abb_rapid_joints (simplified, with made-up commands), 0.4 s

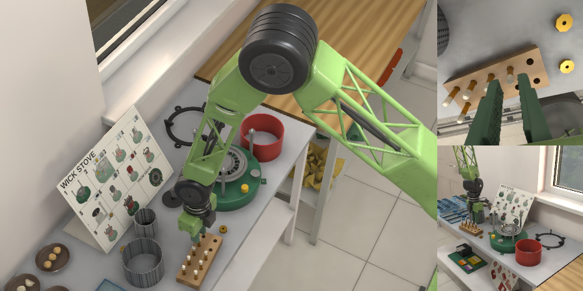R joints -15 48 117 0 15 15, 743 184 61, 0 0 -100, 0 -100 0, 20. Torso joints 609. Base. Camera 246 925 1445, 33 -57 -75, -86 -51 0
MoveAbsJ [-15.0,48.1,117.1,0.3,14.8,14.5], v10, fine, tool0;
g_MoveTo 20.3;
Set_torso [609.3];
Set_base [0.0,0.0,0.0];

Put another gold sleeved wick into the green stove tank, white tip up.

MoveAbsJ [-15.0,48.5,117.0,0.7,14.4,14.1], v20, fine, tool0;
Set_base [0.1,0.3,0.0];
